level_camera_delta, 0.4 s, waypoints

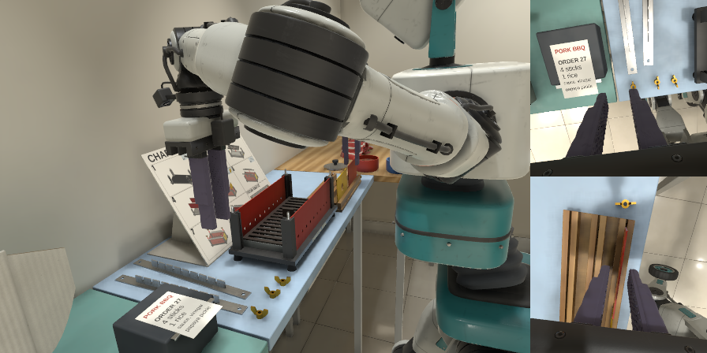R 278 328 1207, 1 100 0, 90 0 -43, 26. L -99 222 539, 0 100 0, 45 0 89, 30. Base. Camera 1279, -2 29 96, 100 8 0

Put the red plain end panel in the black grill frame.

R500515500500500501474 L500500500 B500500500
